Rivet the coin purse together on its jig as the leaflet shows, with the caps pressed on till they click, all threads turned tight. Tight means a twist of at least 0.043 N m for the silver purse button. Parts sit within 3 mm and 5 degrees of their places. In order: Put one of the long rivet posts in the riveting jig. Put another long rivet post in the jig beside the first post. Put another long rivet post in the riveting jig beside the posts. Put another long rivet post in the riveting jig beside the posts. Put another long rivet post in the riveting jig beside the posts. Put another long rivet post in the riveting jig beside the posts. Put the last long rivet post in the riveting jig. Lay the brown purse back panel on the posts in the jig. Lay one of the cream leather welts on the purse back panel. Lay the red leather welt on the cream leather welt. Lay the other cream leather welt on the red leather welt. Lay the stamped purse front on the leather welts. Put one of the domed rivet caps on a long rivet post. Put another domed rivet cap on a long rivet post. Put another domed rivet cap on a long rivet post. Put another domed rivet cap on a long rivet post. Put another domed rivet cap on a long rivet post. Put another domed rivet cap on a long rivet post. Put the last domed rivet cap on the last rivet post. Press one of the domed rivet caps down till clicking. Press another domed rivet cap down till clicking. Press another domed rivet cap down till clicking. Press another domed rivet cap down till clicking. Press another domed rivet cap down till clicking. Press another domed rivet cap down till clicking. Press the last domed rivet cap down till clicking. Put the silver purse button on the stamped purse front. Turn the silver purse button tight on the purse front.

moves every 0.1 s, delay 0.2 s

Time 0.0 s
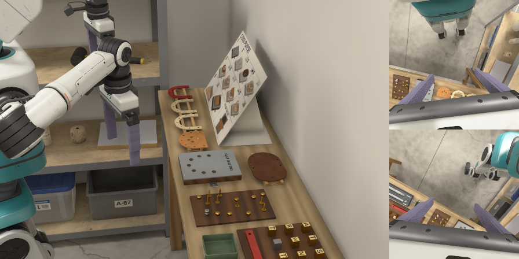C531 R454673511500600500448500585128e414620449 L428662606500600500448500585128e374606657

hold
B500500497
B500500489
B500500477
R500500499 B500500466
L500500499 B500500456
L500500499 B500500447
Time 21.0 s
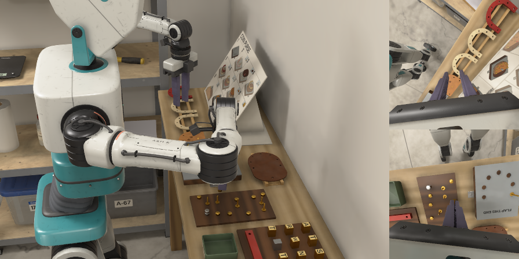C531 R520723540501600500511500599003e512646467 L488707635500600500563500577034e429643682

R482498550
R482500553
R482500553e498498552
R482500551
R484502546
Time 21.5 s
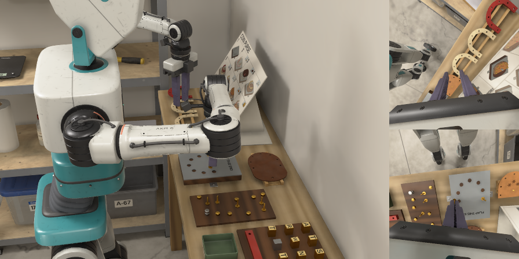C531 R512719565499600499512501599003e514645494 L488707635500600500563500577034e429643682

R487505538
R492512523
R497516510
R500512503
R500505500
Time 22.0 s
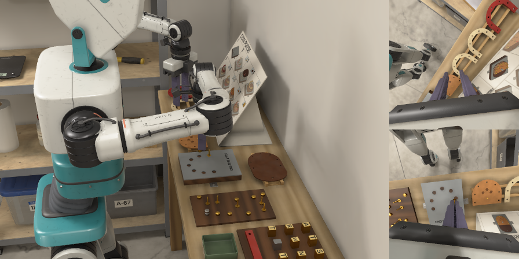C531 R506723584500600499512501599003e511648510 L488707635500600500563500577034e429643682

R500501500
hold
hold
R500502500
R499503500
R499504500
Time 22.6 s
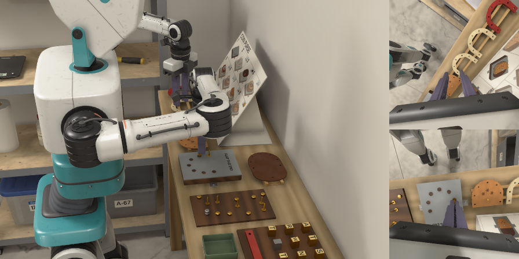C531 R506725585500600500512500599003e511649510 L488707635500600500563500577034e429643682

R500504499
R500504499
R500504500
hold
hold
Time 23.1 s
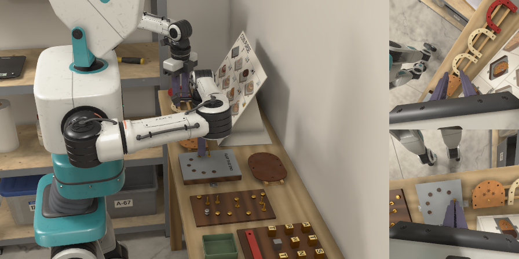C531 R506727585500600500511500599003e511650510 L488707635500600500563500577034e429643682

R500501500500500500514
hold
hold
hold
R500501500
hold
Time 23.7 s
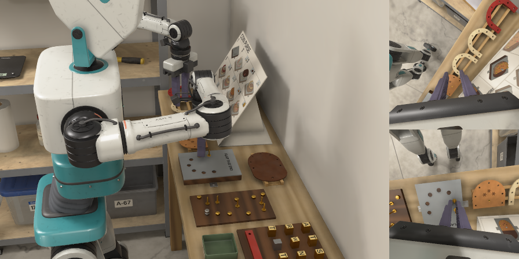C531 R506727585500600500512500599017e511650510 L488707635500600500563500577034e429643682

R500499500
R500494500
R500488499
R501483494
R503483488
R507489475
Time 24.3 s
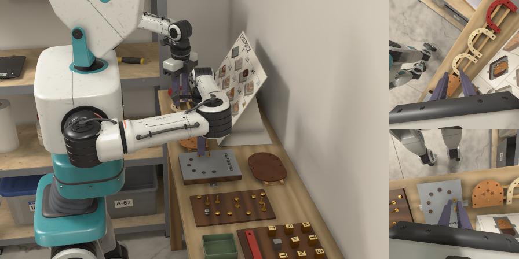C531 R506723584500600500511500599017e511648509 L488707635500600500563500577034e429643682

R511496462
R513500453500500500500
R513501450
R513500449
R513500449
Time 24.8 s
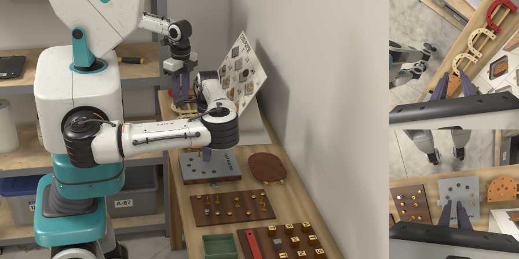C531 R511720563500600501511499599017e514646488 L488707635500600500563500577034e429643682

R513500449
R513501451e490496452
R511502457e489498460
R509504466e490501469
R505510479e494505482
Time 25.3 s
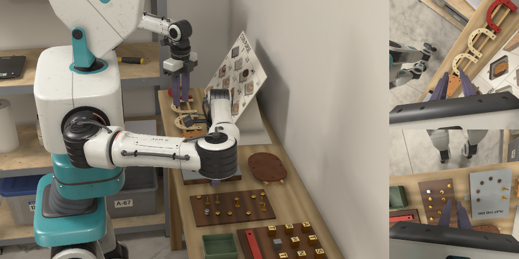C531 R517720537500600501511499599017e510646462 L488707635500600500563500577034e429644682

R503513490
R501510497
R500505500
hold
hold
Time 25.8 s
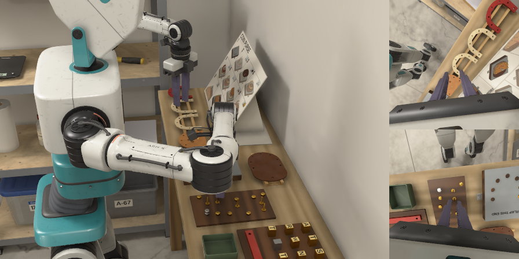C531 R518725531500600500511500599017e508648457 L488707635500600500563500577034e429643682

hold
R500505500
R500511500
R500513500
R500511500
hold
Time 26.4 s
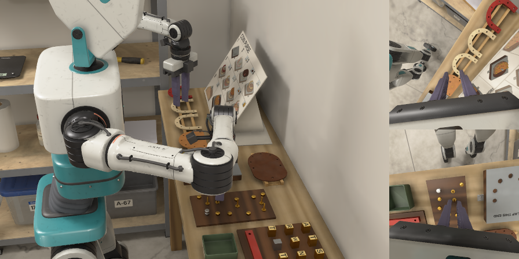C531 R518729531500600500511500599017e508650457 L488707635500600500563500577034e429643682

R500502500
hold
R500500500500500500483
hold
hold
hold
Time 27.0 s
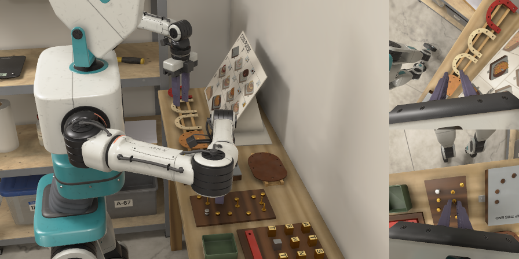C531 R518730531500600500511500599011e508651457 L488707635500600500563500577034e429643682

hold
hold
R500497500
R500491500
R499483502
R497475506
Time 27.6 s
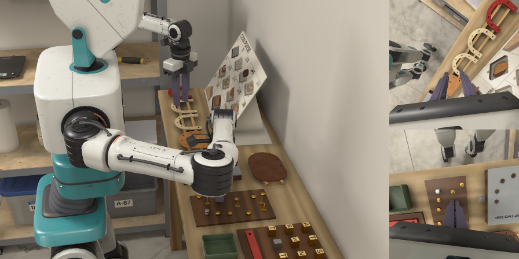C531 R518729531500600500512500599003e508650457 L488707635500600500563500577034e429643682

R493475516
R488484529
R484493539
R481498545e510496545
R480500548e507495549
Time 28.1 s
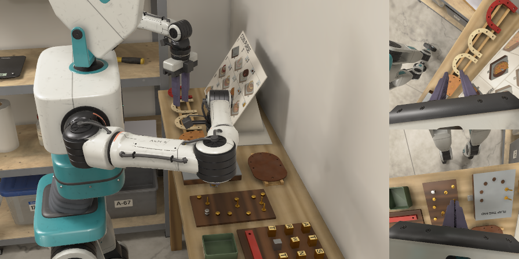C531 R514719542500600500511500599003e512645468 L488707635500600500563500577034e429643682

R480500548e504497549
R480500547
R481500547
R482502543
R485505536
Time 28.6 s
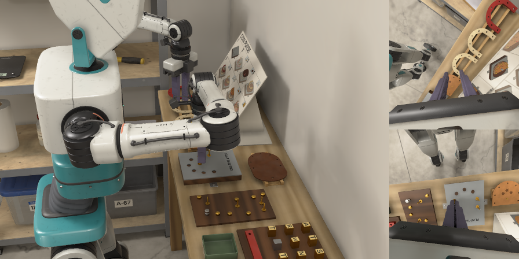C531 R504719568500600499512501599003e514644495 L488707635500600500563500577034e429643681

R490509524
R496514512
R499514504
R500508501
R500503500
